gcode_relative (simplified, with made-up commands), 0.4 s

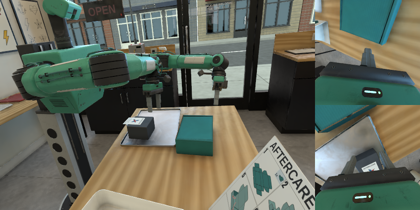R 474 -3 166, 1 -19 -98, -26 -95 18, 69. L 765 91 153, -9 -52 -85, -4 85 -52, 0. Base. Camera 738 -801 525, -27 88 -38, 96 25 -11

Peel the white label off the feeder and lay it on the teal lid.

T1 G91 G1 X-75.1 Y12.2 Z17.8 A-3.8 B5.1 C39.9 S69.3
T2 G91 G1 X-20.1 Y-35.0 Z13.4 A4.9 B-9.2 C-26.0 S15.0
